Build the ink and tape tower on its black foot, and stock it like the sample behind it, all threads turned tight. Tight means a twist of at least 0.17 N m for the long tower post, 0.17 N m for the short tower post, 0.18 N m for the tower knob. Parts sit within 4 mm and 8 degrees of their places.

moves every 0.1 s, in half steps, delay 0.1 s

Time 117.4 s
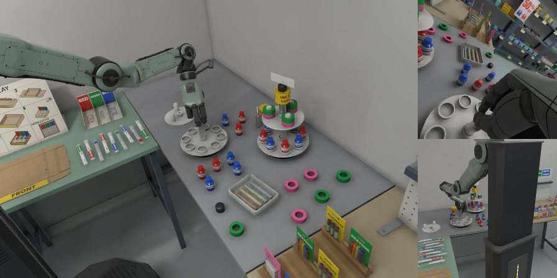C538 R465689521500600500509500400000t534551644i530566648m506572649r487552568e397614493

hold
Rt492510496i499494497m500490496
R494498505t493502499i499500499m500495497r500498502
R495498504t491487503i500511501m500505500r500497508
Rt490476504i500512501m500512501r500498507
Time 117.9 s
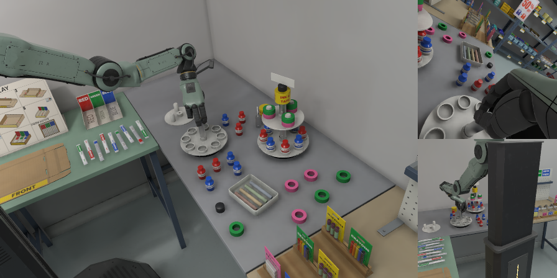C538 R465689521500600500509500400000t534551645i530566648m508572649r487552568e397613493

Rt489475504i501516502m500512501r500498508
Rt487480502r500499506
Rt492494500i501505500
Rt497501500i500501500
Rt500504500
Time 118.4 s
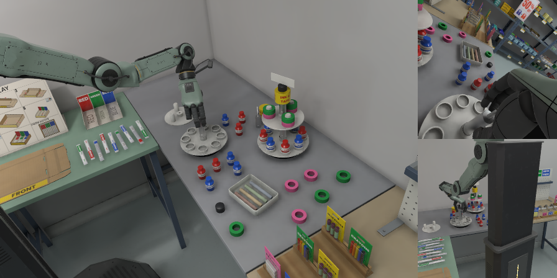C538 R464689522500600500509500400041t519524649i531584650m508585650r487548580e397614493

hold
hold
hold
R501468498500502500500t500497500i500503500m500503500
R508440496499500502500
